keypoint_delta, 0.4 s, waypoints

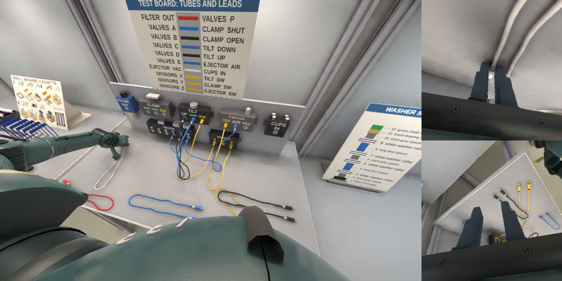R 482 309 29, -28 92 27, -69 1 -73, 28. L -485 574 544, -12 81 57, -98 1 -21, 10. Base. Head 15 45. Camera 590, 0 71 71, 100 0 0

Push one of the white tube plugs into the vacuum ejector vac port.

R500500500 L518391487517502502497502496 B500500500
